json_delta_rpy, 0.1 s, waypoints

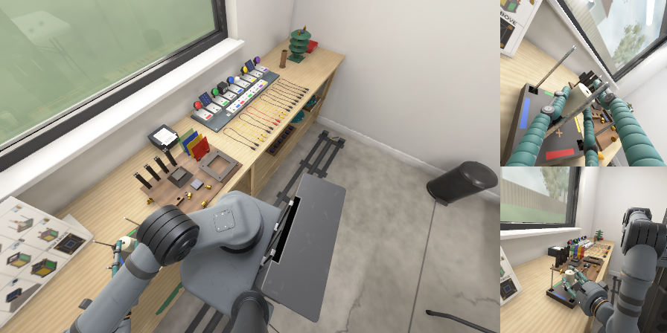R 437 211 108, 65 -76 1, -1 0 100, 56. Base. Camera -31 107 841, 23 -48 -85, -90 -43 0

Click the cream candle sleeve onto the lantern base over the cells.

{"arm": {"position": {"x": 2.1, "y": 0.5, "z": 0.0}, "rotation": {"roll": -0.5, "pitch": 0.6, "yaw": -0.5}, "grip": 0.14}, "base": {"forward": 0.1, "left": -0.3, "turn_left": 0.0}}
